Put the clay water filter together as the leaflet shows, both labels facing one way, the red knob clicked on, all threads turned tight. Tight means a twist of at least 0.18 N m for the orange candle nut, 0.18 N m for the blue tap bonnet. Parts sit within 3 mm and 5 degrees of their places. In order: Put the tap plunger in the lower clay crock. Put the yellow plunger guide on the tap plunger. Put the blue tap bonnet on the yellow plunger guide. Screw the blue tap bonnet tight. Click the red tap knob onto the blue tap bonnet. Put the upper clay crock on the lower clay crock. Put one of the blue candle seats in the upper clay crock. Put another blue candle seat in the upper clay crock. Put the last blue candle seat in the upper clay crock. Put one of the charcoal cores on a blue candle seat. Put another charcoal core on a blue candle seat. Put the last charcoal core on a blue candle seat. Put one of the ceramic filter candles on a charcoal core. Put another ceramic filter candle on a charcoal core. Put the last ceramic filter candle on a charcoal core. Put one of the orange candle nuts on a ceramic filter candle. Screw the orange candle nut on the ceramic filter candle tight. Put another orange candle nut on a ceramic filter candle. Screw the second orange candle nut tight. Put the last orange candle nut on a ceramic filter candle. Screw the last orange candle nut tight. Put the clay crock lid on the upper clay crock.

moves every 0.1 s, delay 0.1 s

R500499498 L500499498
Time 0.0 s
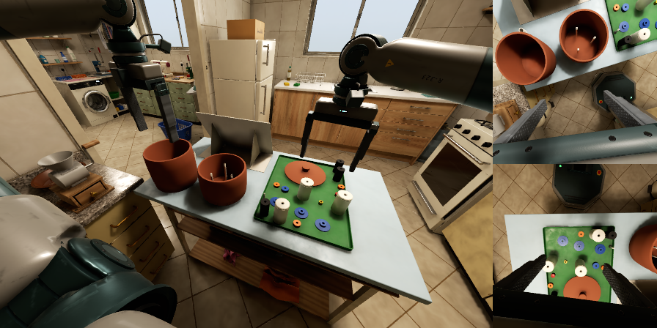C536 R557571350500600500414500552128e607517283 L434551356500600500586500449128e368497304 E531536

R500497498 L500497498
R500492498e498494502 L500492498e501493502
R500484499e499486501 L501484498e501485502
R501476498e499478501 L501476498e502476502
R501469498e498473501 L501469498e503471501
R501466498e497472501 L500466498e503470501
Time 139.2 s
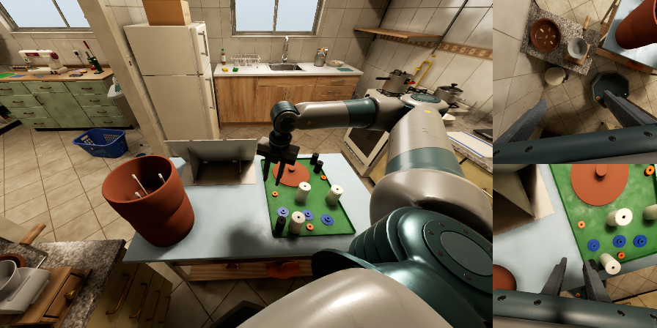C543 R525622355497600499590502457036e608550351 L353548235500600500586500551128e368494152 E469543

R578537493
R578537490
R577537486501500499500
R576538481
R574540477e539496432 Le500499501
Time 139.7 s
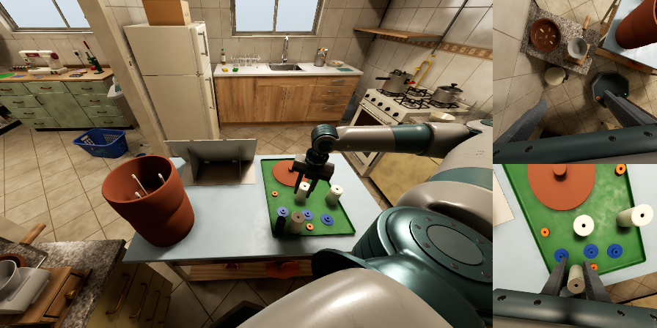C543 R557638351498600500590502457036e634554324 L353548235500600500586500551128e367494152 E469543

R570541476e531495437
R565543476e525495445
R553542479
R536539484
R520529491501500499500
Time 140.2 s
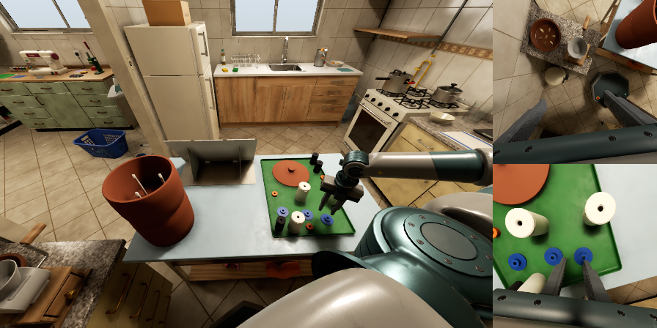C543 R583656342498600500590502457036e647552300 L353548235500600500586500551128e367494153 E469543

R508516496
R503506499
hold
hold
hold
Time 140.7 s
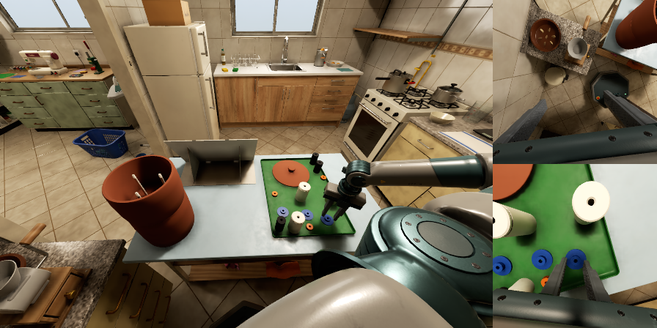C543 R587662341499600500590501457036e647551298 L353549235500600500586500551128e367494153 E469543

hold
R501507499500500499500
R501514499
R502518498499500499500
R501516498
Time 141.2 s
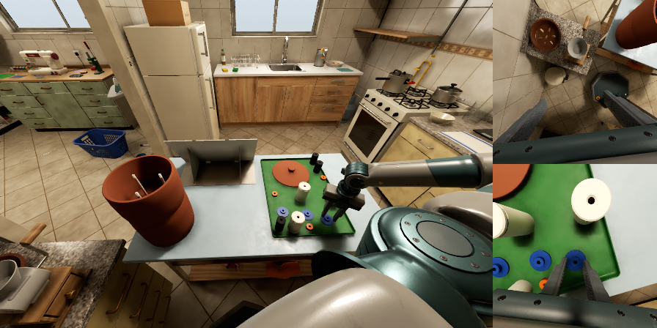C543 R587665341500600500590501457036e647552300 L353549235500600500586500551128e367494153 E469543

R501510499
hold
hold
hold
hold
hold
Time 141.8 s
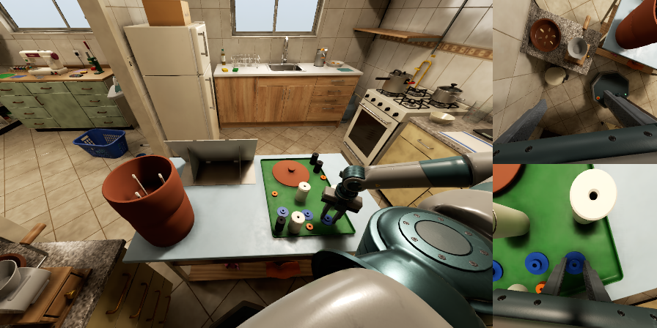C543 R587668341500600500590500457036e646552303 L353549235500600500586500551128e367494153 E469543

hold
hold
R500500498
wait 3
R500499499500500500464
hold
hold
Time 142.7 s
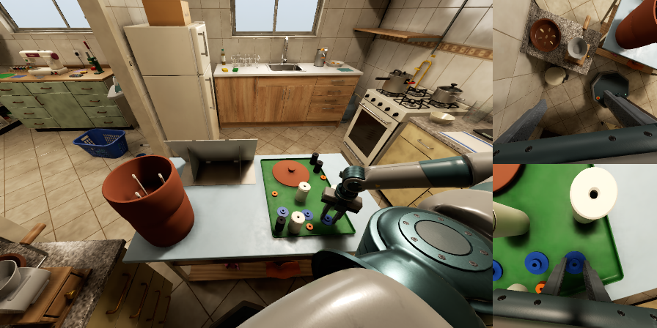C543 R587668340500600500590500457035e646552303 L353549235500600500586500551128e367494153 E469543

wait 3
R500498499
R499490500
R496481501
R486468504
R473459508
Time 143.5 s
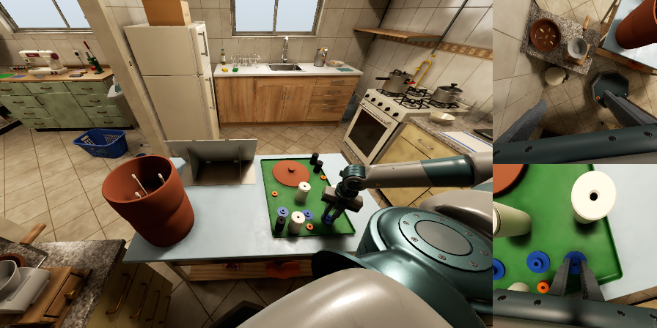C543 R587666340500600499590500457023e646552302 L353549235500600500586500551128e367494153 E469543

R455456513
R441457518
R432459522
R428460522
R427461521
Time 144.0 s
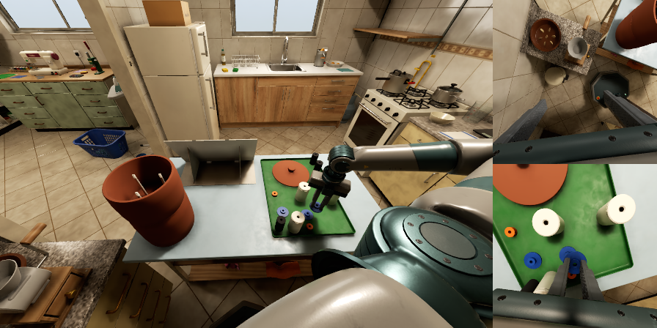C543 R569649347500600500590500457023e641553313 L353549235500600500586500551128e367494153 E469543

R426460518
R426460515e445496566
R426459512e439490564
R425459509
R425458506
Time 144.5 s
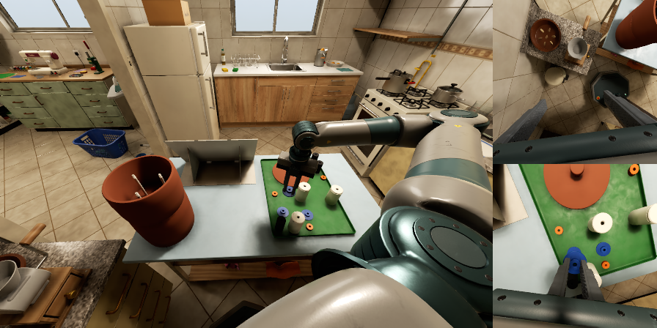C543 R538633354500600500590500457023e621554340 L353549235500600500586500551128e368494152 E469543

R425458503
R425458501
R426457498e423477537
R427457495e423472530
R427456491
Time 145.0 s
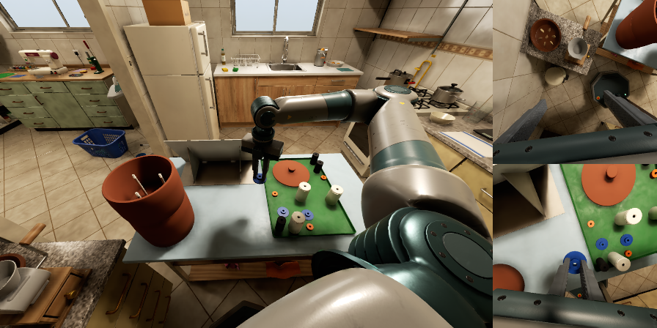C543 R507616356500600499590499457023e592547360 L353549235500600500586500551128e368494152 E469543

R428456488
R429454485
R429455483
R429458480
R428461478
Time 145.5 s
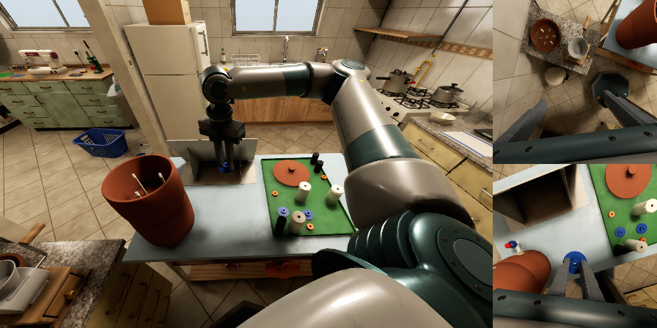C543 R477597352501600499590499457023e560534368 L353548235500600500586500551128e368494152 E469543

R427467473
R426473470
R426481465e419480482
R426486462501500501500e421484478
R426491460
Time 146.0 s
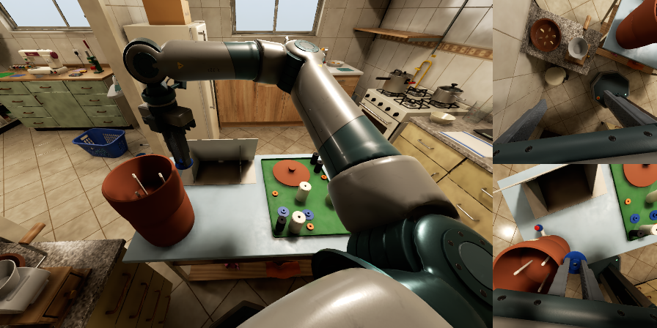C543 R446584341501600499590499457023e527524365 L353548235500600500586500551128e369494152 E469543

R429497460
R439514465
R454530473
R473538485
R489535494
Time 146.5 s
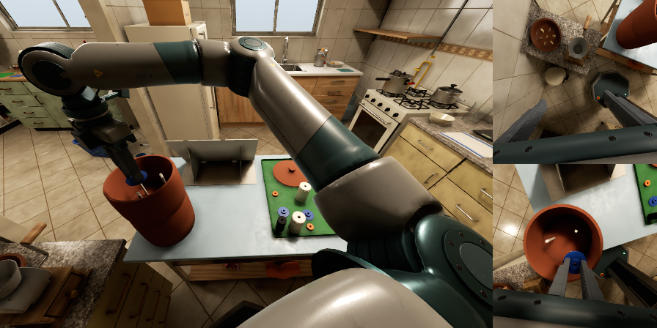C543 R418586327501600500590499457023e498523355 L354549235500600500586500551128e369494152 E469543

R499523499
hold
hold
hold
hold
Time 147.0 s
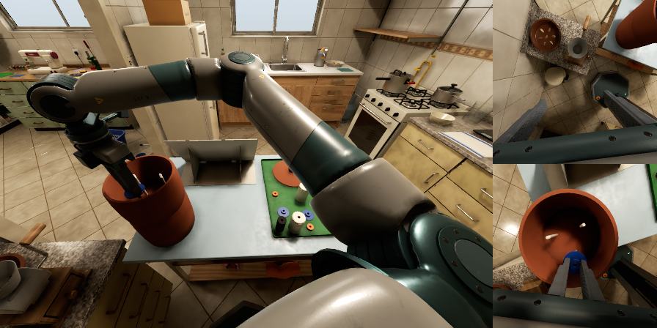C543 R415596325500600500590500457023e495528354 L354548235500600500586500551128e369494152 E469543

hold
hold
hold
R503499500
R504499500
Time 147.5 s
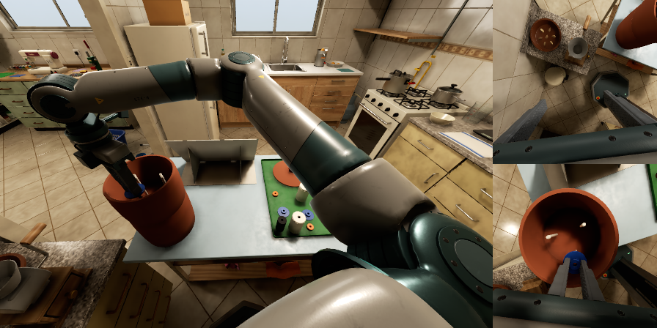C543 R415596325500600500590500457023e495529354 L354549235500600500586500551128e369494152 E469543

hold
hold
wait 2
R503500499
hold
hold
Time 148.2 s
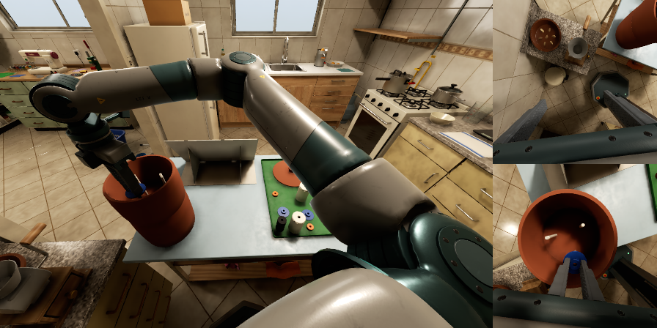C543 R415596325500600500590500457023e495529354 L354549235500600500586500551128e369494152 E469543

hold
hold
hold
hold
R501499498
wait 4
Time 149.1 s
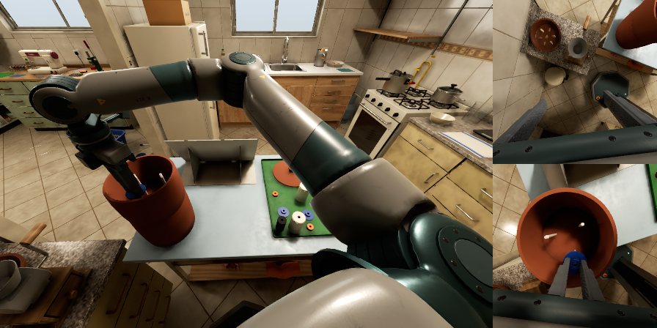C543 R415596325500600500590500457023e495529354 L354549235500600500586500551128e369494152 E469543

hold
R502500500
R502502500
R502504500
R502506500
R502506499
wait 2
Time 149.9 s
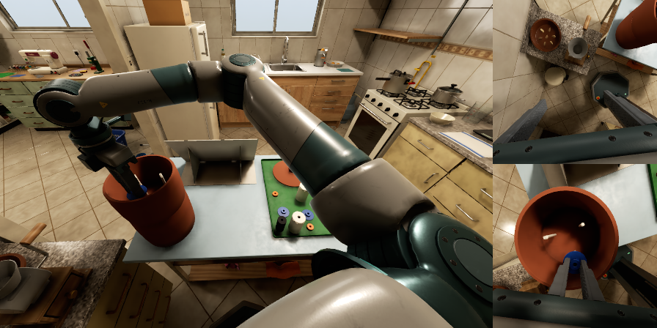C543 R415598325500600500590500457023e495530355 L354549235500600500586500551128e369494152 E469543

R501500500
hold
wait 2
R502511499
R502524499
R502540499
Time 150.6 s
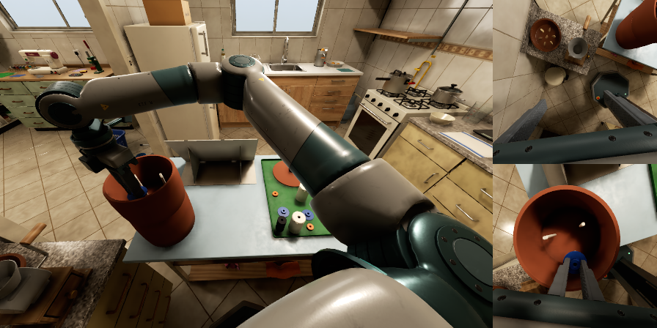C543 R415599325500600500590500457023e495530355 L354549235500600500586500551128e369494152 E469543

R502548500
R501550500
R502546500
R502535499
R502523499
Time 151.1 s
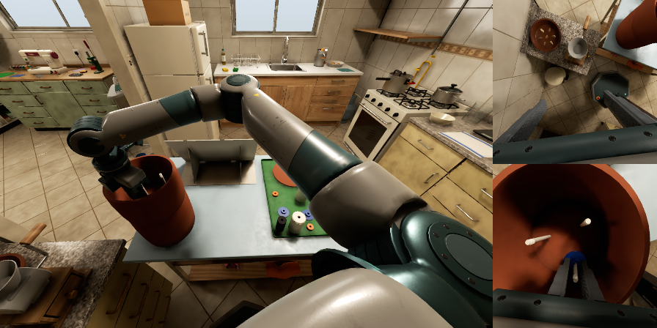C543 R415618325500600500590500457023e494541356 L354549235500600500586500551128e369494152 E469543

R502512499
hold
hold
hold
R501499500500500500513
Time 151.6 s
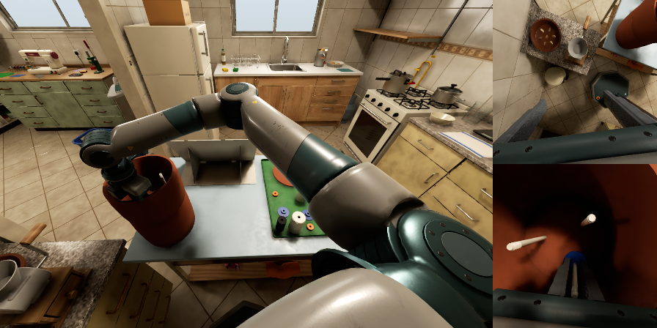C543 R416624325500600500590500457023e494545356 L354549235500600500586500551128e369494152 E469543

hold
hold
hold
R502497499
R502487499
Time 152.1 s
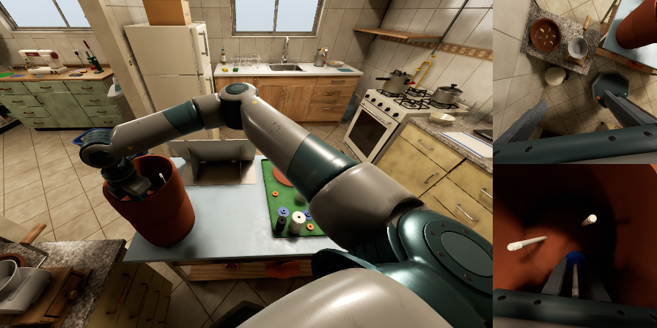C543 R415624325500600500590500457036e494545356 L354549235500600500586500551128e369494152 E469543

R502473499
R501453500
R501436500
R501423500
R505419501
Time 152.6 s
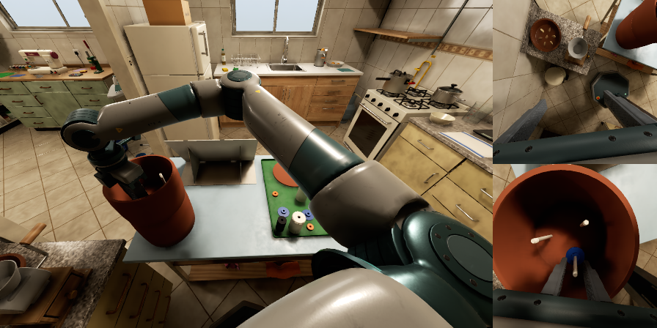C543 R415609325500600500590500457036e495538356 L354549235500600500586500551128e369494152 E469543

R520427507
R539442514
R560466523
R573487528
R580503530
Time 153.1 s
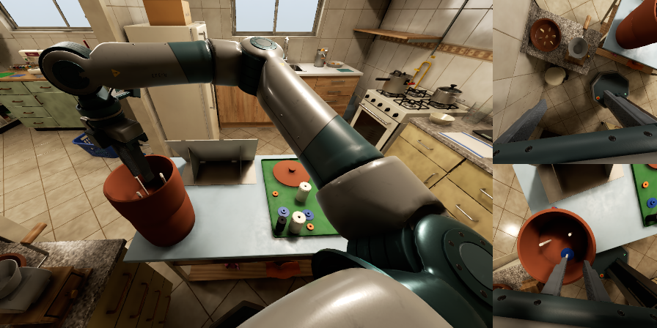C543 R428584330500600501590501457036e506523358 L354549235500600500586500551128e369494152 E469543

R582512529
R581518526
R581523523
R580529521e580520509
R580533519
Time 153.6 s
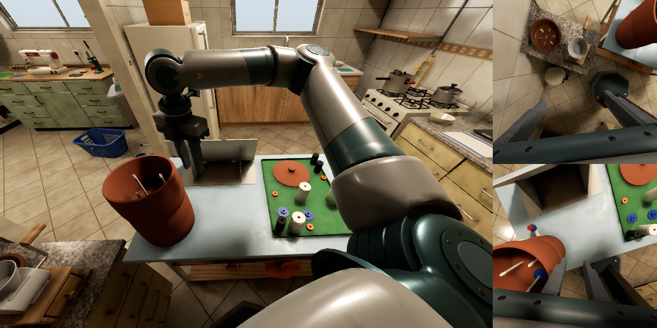C543 R460590341499600501590501457036e538527367 L353549235500600500586500551128e368494152 E469543

R579536516
R579536514
R579536511
R579536509
R579537507
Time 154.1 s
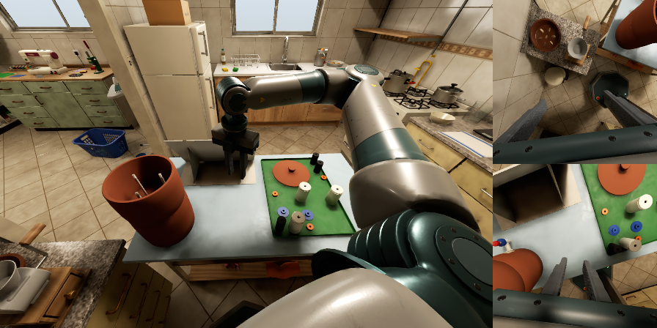C543 R492604348499600500590501457036e572537366 L353548235500600500586500551128e368494152 E469543

R578537506e580524467
R579537503e579522460
R578536501
R579535499
R579536497
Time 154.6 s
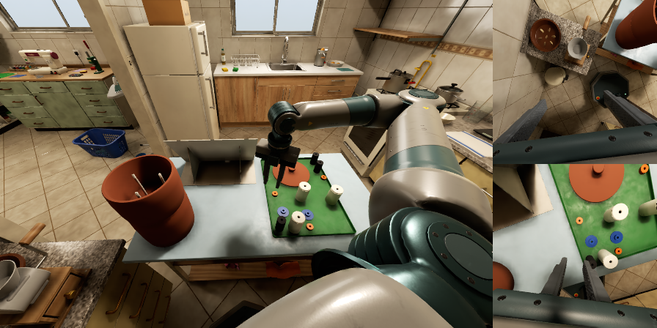C543 R524620350499600500590500457036e606548352 L353548235500600500586500551128e368494152 E469543

R579535495
R578535493
R575539492
R569544492
R551554494
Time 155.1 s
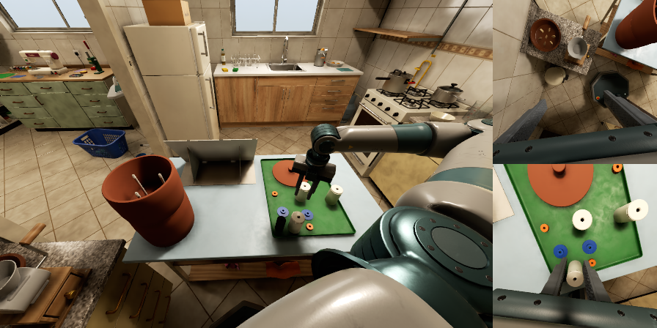C543 R556636348500600500590500457036e634554325 L353548235500600500586500551128e367494152 E469543

R532559497
R514554498
R505542499
R501524499
hold
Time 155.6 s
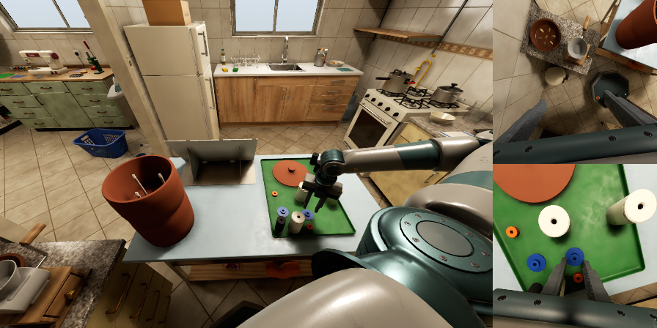C543 R567657347500600500590500457036e639554317 L353548235500600500586500551128e367494153 E469543

hold
hold
hold
hold
R500500500
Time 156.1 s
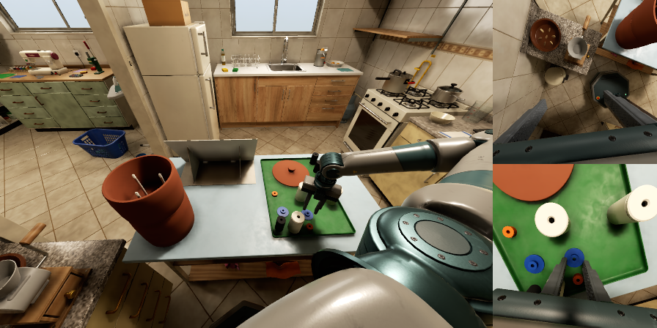C543 R567659347500600500590500457036e638555318 L353548235500600500586500551128e367494153 E469543

hold
R499500500
hold
hold
hold
R500508499
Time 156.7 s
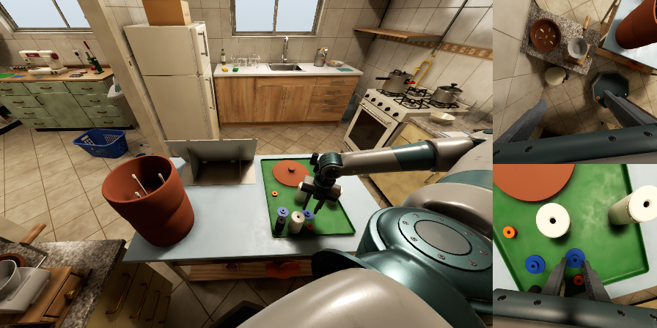C543 R567659347500600500590500457036e638555319 L353548235500600500586500551128e368494153 E469543

R500516499
R500520499
R500518499
R500515499
R501512499
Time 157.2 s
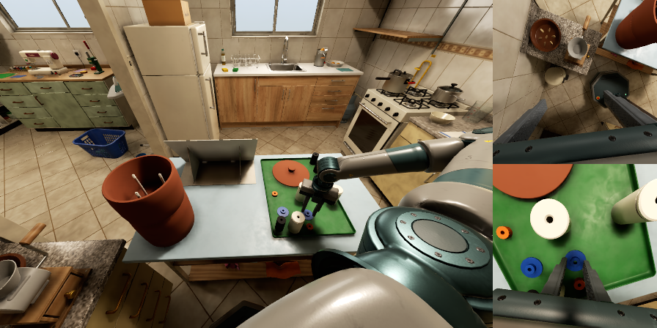C543 R567664347500600500590500457036e636556321 L353548235500600500586500551128e368494153 E469543

R501508498
hold
hold
hold
hold
hold
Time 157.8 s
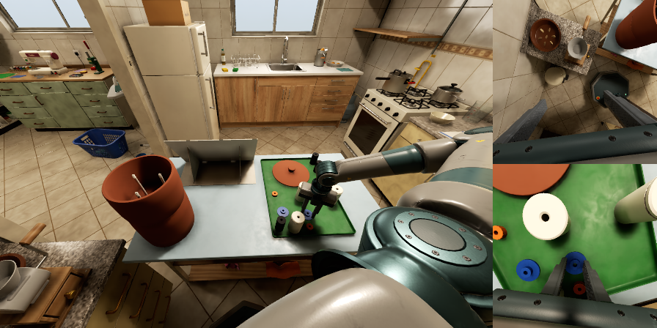C543 R567668347500600500590500457036e635557323 L353548235500600500586500551128e368494152 E469543

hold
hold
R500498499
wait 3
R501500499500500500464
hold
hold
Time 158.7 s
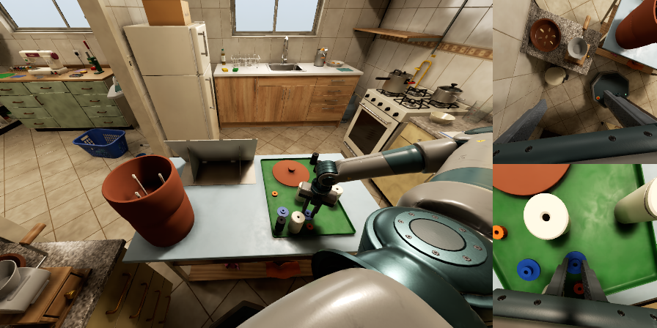C543 R567668347500600500590500457023e635557323 L353548235500600500586500551128e368494152 E469543

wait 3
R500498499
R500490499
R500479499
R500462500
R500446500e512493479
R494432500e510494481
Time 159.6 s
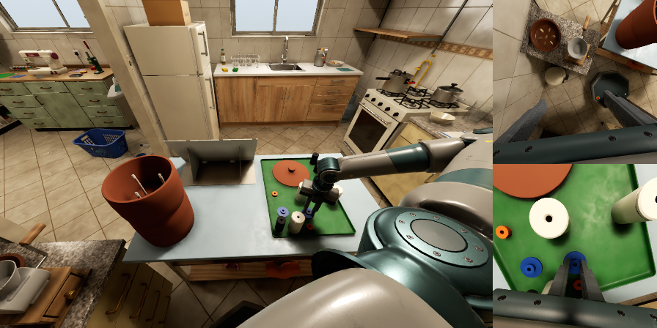C543 R567662347500600500590500457022e637555320 L353548235500600500586500551128e368494152 E469543

R486425501e504496492
R466432503e488498520
R446444506e469498548
R430456508e452497569
R422462510e439493576
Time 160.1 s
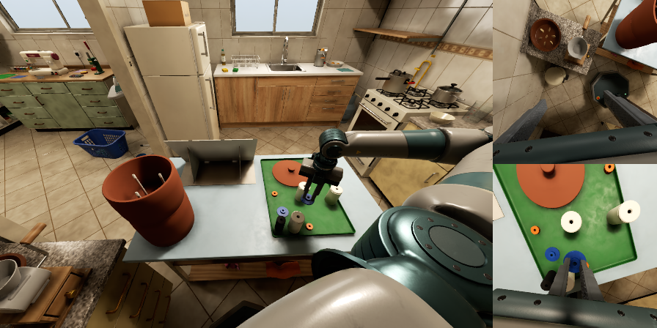C543 R557635348500600501590501457022e636554321 L353548235500600500586500551128e367494153 E469543

R420465508e432487572
R420464506e428485567
R421463504e425481559
R422462502
R422461501
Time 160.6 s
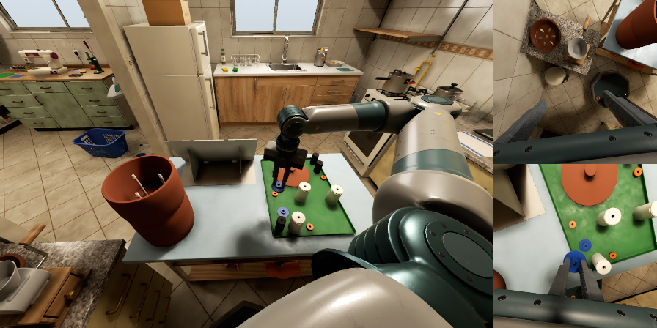C543 R525620352501600500590500457022e610549350 L353548235500600500586500551128e368494152 E469543

R422460500
R422461499
R422461498
R422461496
R423461494e418471511
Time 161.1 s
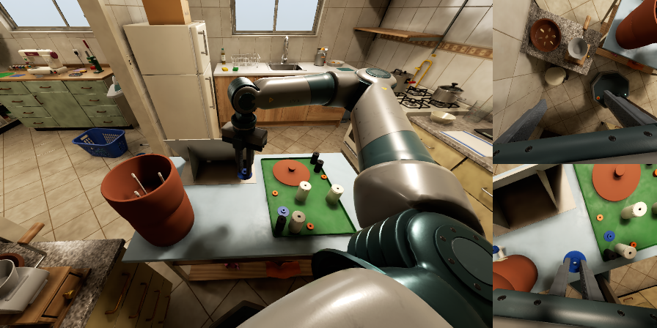C543 R493603352501600500590499457022e576538365 L353547235500600500586500551128e369493152 E469543

R423460493
R423461492
R422465490
R422469489
R420476486
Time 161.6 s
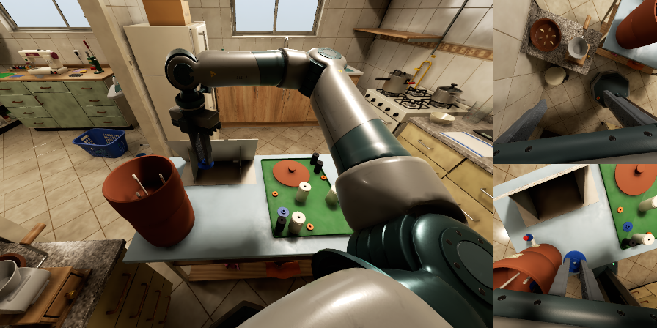C543 R460588350501600500590499457022e543528368 L353549235500600500586500551128e368494152 E469543

R420485485
R431505486
R446525489
R469536494
R486535498
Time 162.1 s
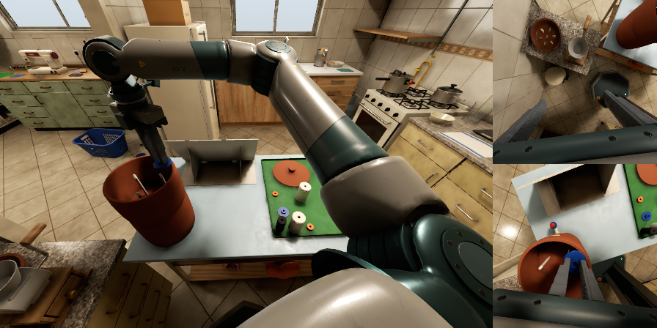C543 R429585345501600500590499457022e512525361 L353549235500600500586500551128e369494152 E469543

R498523500
R502512500
hold
hold
hold
